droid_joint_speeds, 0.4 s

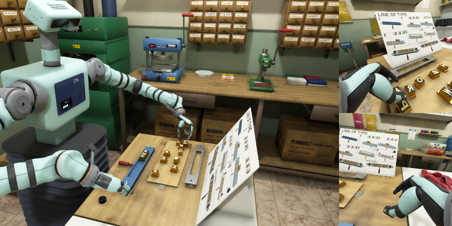R joints 10 75 -25 131 46 -50 109, 423 -245 101, 20 59 -79, 95 -31 1, 22, tips 13 15 105, 13 64 105, 5 37 62. L joints 33 57 -35 94 93 -45 40, 527 213 59, -7 -62 -78, -99 11 0, 18, tips 13 -18 105, 13 -60 106, 5 -37 62. Torso joints 294. Base. Camera 705 -784 631, -23 89 -40, 97 25 1

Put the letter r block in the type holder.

[0.00, 0.00, 0.00, 0.00, 0.00, 0.00, 0.00, 0.72, 0.000, 0.000, 0.000, 0.000, 0.000, 0.000, 0.000, 0.000, 0.000, 0.02, -0.11, -0.08, 0.05, -0.26, 0.04, 0.20, 0.77, 0.000, 0.000, 0.000, 0.000, 0.000, 0.000, 0.000, 0.000, 0.000, 0.000, 0.000, 0.000, 0.000]
